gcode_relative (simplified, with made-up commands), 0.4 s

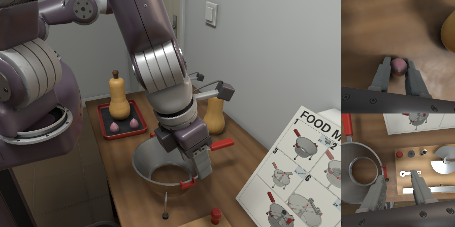R 331 -343 230, 33 3 -95, 9 -100 1, 47. L 566 130 19, 33 -14 -93, -41 -91 -1, 30. Base. Camera 138 -673 574, 33 78 -52, 92 -39 0

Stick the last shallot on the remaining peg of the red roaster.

T2 G91 G1 X-0.7 Y1.1 Z3.1 A0.0 B0.0 C0.0 S27.1
